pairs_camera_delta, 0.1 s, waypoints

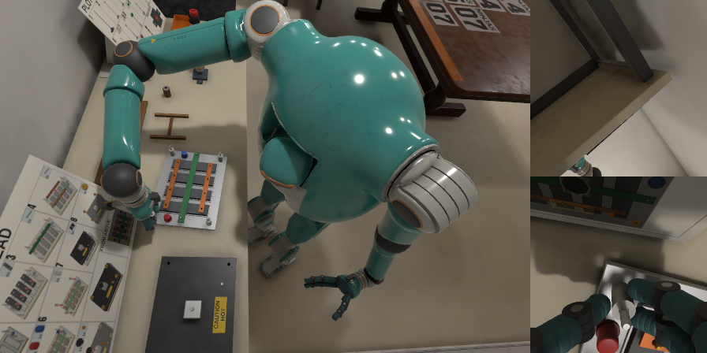R -319 110 756, -11 43 89, -26 -88 40, 12, tips 0 -14 146, 12 14 147, -12 15 146. L 186 401 879, -90 20 -40, 44 36 -82, 126, tips 0 75 145, 12 -74 147, -12 -74 147. Base. Camera 1544, 12 -49 -86

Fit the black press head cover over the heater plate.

R: position x=+0 y=+0 z=-1 rotation rx=-0.4 ry=-0.1 rz=+0.1 grip=+2 thumb thumb_x=+0 thumb_y=-2 thumb_z=+0 index index_x=+0 index_y=+0 index_z=+0 middle middle_x=+0 middle_y=+0 middle_z=+0 | L: position x=+1 y=+0 z=+0 rotation rx=+0.0 ry=+0.3 rz=+0.1 | base forward=+0 left=+0 turn_left=+0.0
